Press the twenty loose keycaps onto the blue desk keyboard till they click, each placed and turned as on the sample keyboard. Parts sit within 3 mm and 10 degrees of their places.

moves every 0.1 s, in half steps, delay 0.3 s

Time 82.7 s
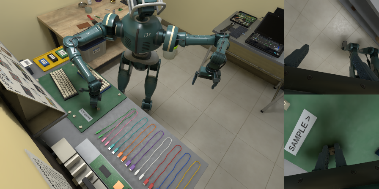C552 R433750417483599500493499600016e401665472 L607688422501600500403501525110e639651487

R501486504498504499500
R501472511498514499500
R500464523500536500500
R500466535502560501500
R501468548500578500500
R502472559500588500500
R500480565500592500500
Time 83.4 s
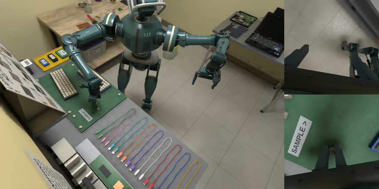C552 R433744421483599503511499599015e399663474 L607688422501600500403501525110e639651487

R502484565500592500500e471488535
R502488565501592498500e470488539
R502490567501592498500 Le501506498
R499494568502592501500
R502498567502592501500
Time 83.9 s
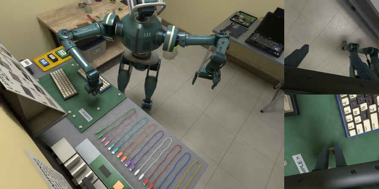C552 R434738436490599513579500562015e393659481 L607688422501600500403501525110e639651487

R502500567500592500500
R502502567500592500500e466502567
R501506563502588499500e470502566
R501510554502578499500
R500514542502562501500
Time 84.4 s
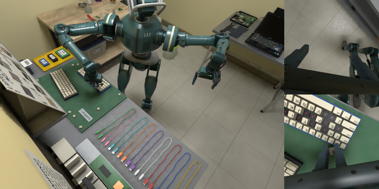C552 R434737454503599517599500483015e384660495 L607688422501600500403501525110e639652487

R500514527500544500500
R499510512500524500500
hold
hold
R500500500
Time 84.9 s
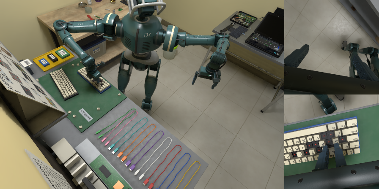C552 R434740465512598513574500432015e378662509 L607688422501600500403501525110e639651487

hold
R500506500
R500512500502498501500
R499514502
R500510500
R500506500
R500502500498500499510
